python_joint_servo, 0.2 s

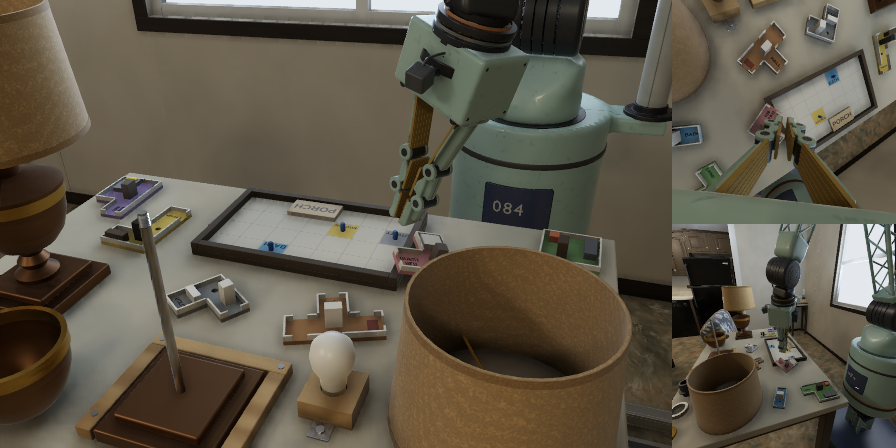R joints 4 22 138 -37 28 64, 499 -125 104, -6 -28 -96, -55 -79 26, 8. Torso joints 18. Camera 1207 38 492, -81 -31 -50, -34 94 -3
arm.servo_j([0.063, 0.381, 2.402, -0.642, 0.489, 1.120])
arm.gripper.move(0.008)
torso.move(0.018)

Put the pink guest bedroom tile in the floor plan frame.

arm.servo_j([0.048, 0.364, 2.377, -0.490, 0.525, 1.181])
arm.gripper.move(0.030)
